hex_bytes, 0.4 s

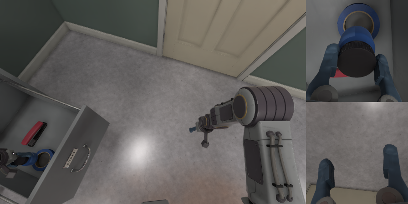R 244 733 131, 0 100 0, -100 0 -9, 72. L -600 683 -15, 0 100 0, -77 0 -64, 50. Base. Camera 847, 0 93 36, 100 0 0

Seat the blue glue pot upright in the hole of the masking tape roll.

80080080080080080000081A8119E580080080070D800800800
